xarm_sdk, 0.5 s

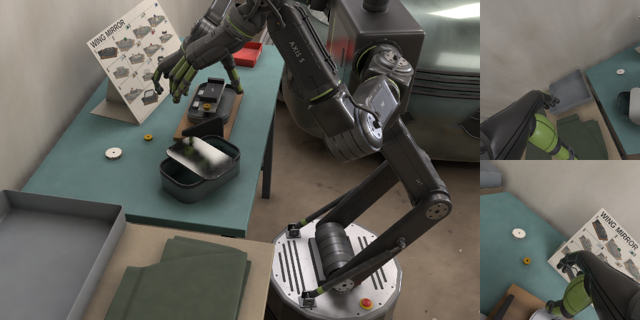R 562 -133 959, 0 0 -100, 97 -26 0, 64, tips 15 7 124, 24 86 125, 7 86 125, -10 41 66, -22 39 60. L 459 382 1273, 0 0 -100, -100 0 0, 96, tips 15 12 123, 21 -106 124, 4 -106 125, -13 -107 122, -28 -104 102. Base. Camera 467 1227 1791, -7 -77 -63, -100 8 1
right.set_servo_cartesian([562.3, -133.1, 958.7, -179.9, 0.2, 75.2])
right.set_gripper_position(564)
right.move_thumb(14.9, 7.4, 124.4)
right.move_index(24.1, 86.4, 125.3)
right.move_middle(6.6, 85.8, 125.5)
right.move_ring(-10.0, 40.6, 66.1)
right.move_little(-21.7, 39.3, 59.5)
left.set_servo_cartesian([458.5, 382.1, 1272.8, 179.9, -0.1, -90.0])
left.set_gripper_position(850)
left.move_thumb(15.1, 12.0, 123.1)
left.move_index(21.1, -105.7, 124.2)
left.move_middle(4.0, -106.2, 125.3)
left.move_ring(-12.5, -106.9, 121.5)
left.move_little(-28.1, -104.4, 102.2)
base.move(0.0, 0.0, 0.0)

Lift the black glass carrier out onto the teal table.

right.set_servo_cartesian([461.6, -205.3, 958.1, -179.4, 0.4, 75.2])
right.set_gripper_position(568)
right.move_thumb(14.9, 7.1, 124.4)
right.move_index(24.1, 86.6, 125.3)
right.move_middle(6.6, 86.0, 125.5)
right.move_ring(-10.0, 40.6, 66.2)
right.move_little(-21.5, 39.8, 59.2)
left.set_servo_cartesian([458.8, 382.5, 1272.6, 179.9, 0.0, -90.0])
